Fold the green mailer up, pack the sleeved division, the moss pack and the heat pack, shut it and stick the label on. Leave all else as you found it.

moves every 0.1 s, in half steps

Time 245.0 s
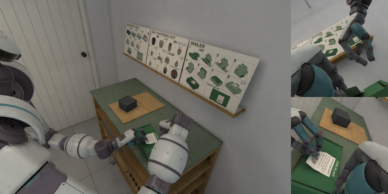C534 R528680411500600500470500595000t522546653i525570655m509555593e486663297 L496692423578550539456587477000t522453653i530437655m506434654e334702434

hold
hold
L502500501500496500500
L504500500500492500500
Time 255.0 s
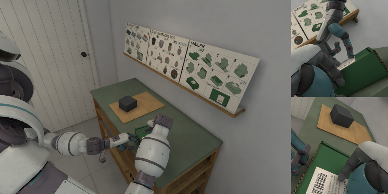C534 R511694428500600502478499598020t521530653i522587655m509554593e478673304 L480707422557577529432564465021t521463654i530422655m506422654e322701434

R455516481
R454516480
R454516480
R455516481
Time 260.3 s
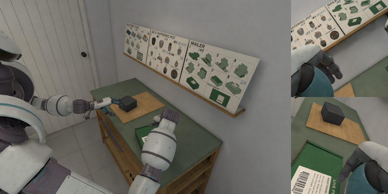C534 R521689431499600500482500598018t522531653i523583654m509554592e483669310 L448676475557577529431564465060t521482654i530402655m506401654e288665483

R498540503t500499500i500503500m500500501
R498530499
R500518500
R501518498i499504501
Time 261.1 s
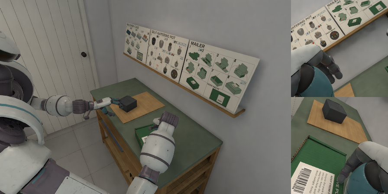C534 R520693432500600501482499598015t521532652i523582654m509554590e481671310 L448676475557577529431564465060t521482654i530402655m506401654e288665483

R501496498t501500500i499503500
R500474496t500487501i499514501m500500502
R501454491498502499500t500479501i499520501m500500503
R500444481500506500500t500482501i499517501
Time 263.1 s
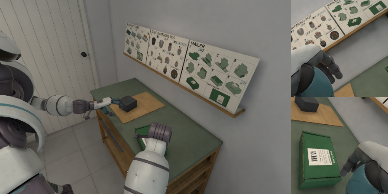C534 R517672390500600500525500597046t522513653i521603655m509554592e472664270 L448676475557577529431564465060t521482654i530402655m506401654e288665483

hold
hold
hold
hold
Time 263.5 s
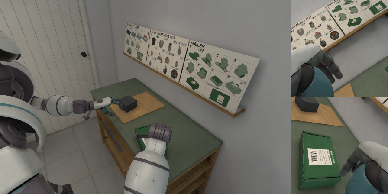C534 R517672390500600500525500597046t522513653i521603655m509554592e472664270 L448676475557577529431564465060t521482654i530402655m506401654e288665483

hold
hold
hold
hold
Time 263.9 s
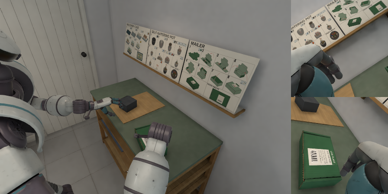C534 R517672390500600500525500597046t522513653i521603655m509554592e472664270 L448676475557577529431564465060t521482654i530402655m506401654e288665483

done
